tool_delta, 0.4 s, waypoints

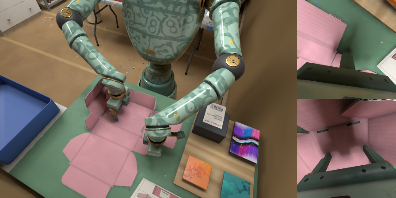R -121 640 395, 0 100 0, 39 0 92, 99. L 33 642 208, 0 100 -1, -17 -1 -99, 0. Base. Camera 1474, 1 81 58, 100 -1 0

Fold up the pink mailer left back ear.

R501501512500500502501 L490498490500499501500 B500500500
